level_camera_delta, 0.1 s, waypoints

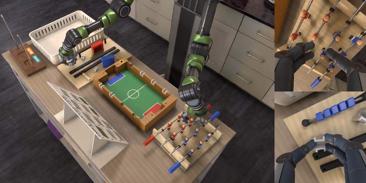R -442 1130 1134, -4 99 14, 91 -2 42, 14, tips 0 -16 144, 12 15 146, -12 15 147. L 285 1035 628, -6 100 8, 92 9 -37, 23, tips 0 21 145, 12 -20 147, -12 -20 147. Base. Camera 2056, 1 78 62, 100 -1 0

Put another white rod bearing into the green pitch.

R563444497500501499487t500515494i500489496m500487495 L500500500500499500501t500500501i500500500m500500500 B500500500
